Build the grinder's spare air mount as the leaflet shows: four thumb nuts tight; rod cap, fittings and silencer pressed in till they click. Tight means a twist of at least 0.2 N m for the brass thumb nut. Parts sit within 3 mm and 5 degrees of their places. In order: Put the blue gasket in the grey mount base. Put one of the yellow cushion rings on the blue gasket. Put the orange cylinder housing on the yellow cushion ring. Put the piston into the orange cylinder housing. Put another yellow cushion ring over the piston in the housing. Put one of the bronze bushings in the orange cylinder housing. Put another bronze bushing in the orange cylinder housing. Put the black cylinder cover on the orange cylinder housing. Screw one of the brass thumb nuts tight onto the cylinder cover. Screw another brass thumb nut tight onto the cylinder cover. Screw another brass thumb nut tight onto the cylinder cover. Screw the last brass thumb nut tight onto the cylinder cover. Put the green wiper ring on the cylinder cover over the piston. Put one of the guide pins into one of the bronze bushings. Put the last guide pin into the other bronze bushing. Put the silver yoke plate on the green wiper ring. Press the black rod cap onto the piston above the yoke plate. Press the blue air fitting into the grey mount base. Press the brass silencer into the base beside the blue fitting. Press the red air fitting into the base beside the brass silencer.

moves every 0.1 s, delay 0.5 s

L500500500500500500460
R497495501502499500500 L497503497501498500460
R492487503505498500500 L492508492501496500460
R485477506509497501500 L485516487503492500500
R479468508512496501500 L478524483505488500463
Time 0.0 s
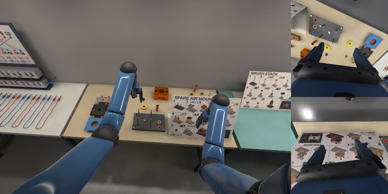C548 R592686358500600500401500489094e566648285 L481656382500600500401500489094e463621308

R475463509514495501500 L474528478506486499500
R475462509515495501500 L472527475505485499500
R480468508512496501500 L472525471502485500500
R486478506509497500500 L472522468500486501500
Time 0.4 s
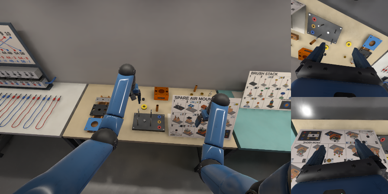C548 R590683359500600505401500487094e565649284 L478658380500600502401500485080e461624306

R492487504505498500500 L472521467498486501500
L472520466497486501500
L472520466497486501500
L471521466497485502500
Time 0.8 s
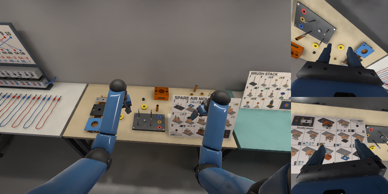C548 R580666363498596526402503481094e563650282 L467670370500600509407503464050e456638292

L472522468497486502500
L474522471498487501500
L479519477500489501500
L485514484500492501500
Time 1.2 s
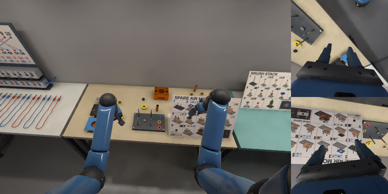C548 R577662365497595532402504478094e561650281 L454679355497600507417501444050e450647278

L492507491500496501500
L497502497
hold
L500500500
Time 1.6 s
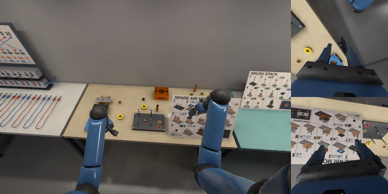C548 R577662365497595532402504478094e561650282 L442689342494600503431498428050e446653265

hold
R500497500 L500497500
R500489500e500491500 L500490500e500491501
R500481500e500482499 L500482500e500482500
R500477500e500478499 L500477500500499500500e500478500
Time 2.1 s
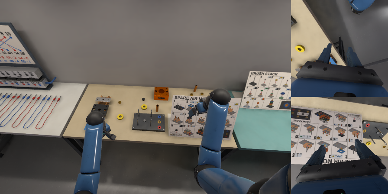C548 R577662365497595532402504478094e561650281 L439692338493600503435498424050e445654259

R500478499e500479500 L500477499e500479501
R500480499e500480499 L500480499e500480500
R500487500e499484497 L500487500e500483499
hold
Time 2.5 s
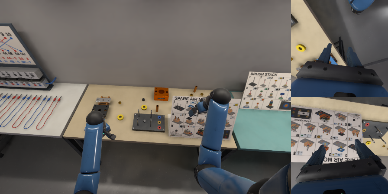C548 R577661365497595532402504478094e561651282 L439691338493600503434497424050e445655260

hold
hold
hold
hold
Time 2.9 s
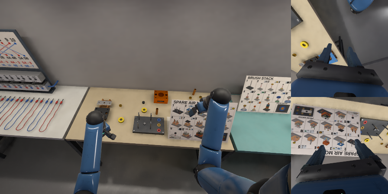C548 R577661365497595532402504478094e561651282 L439691338493600503435497424050e445655260

hold
B503499501
B507498502
R500500501 B511497502
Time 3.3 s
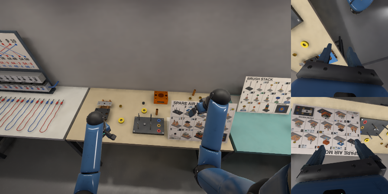C548 R577662365497595532402504478094e561650281 L439692338493600502435497424050e445654259

R500501502500500500500 B515496503
B519495504
B522495505
B524494506
B527493507
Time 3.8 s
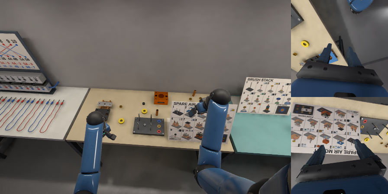C547 R577662365497595532402504478094e561650282 L439692339493600503435498424050e445654260

B530492507
B533491507
B534491508
B535491509
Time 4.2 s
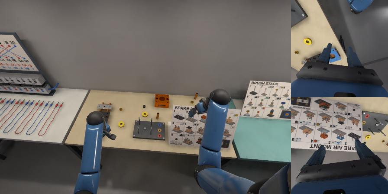C548 R577662365497595532402504478094e561650280 L439692338493600503435497424050e445654258

B536491509
B537491508
B536491508
B536491508
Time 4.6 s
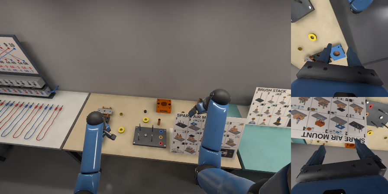C547 R577662365497595533402504478094e561650280 L439692339493600503435498424050e445654258

B535491508
B534491508
B532491508
B530492507
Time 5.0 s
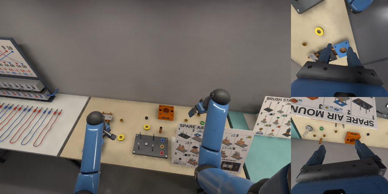C548 R577662365497595532402504478094e561650279 L439692338493600503435497424050e445654258

B527493506
B524494506
B521495505
B518496504
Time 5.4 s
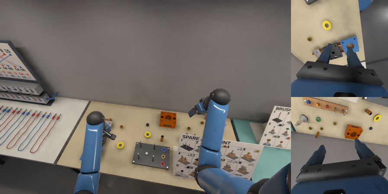C548 R577662365497595532402504478094e561650279 L439692338493600502435497424050e445654258

B514496503
B510497503
B506498502
hold
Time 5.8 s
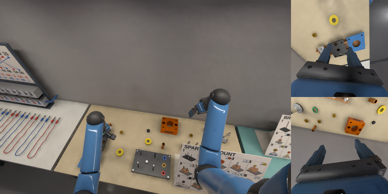C548 R577662365497595532402504478094e561650280 L439692338493600502435497424050e445654258

hold
hold
hold
hold
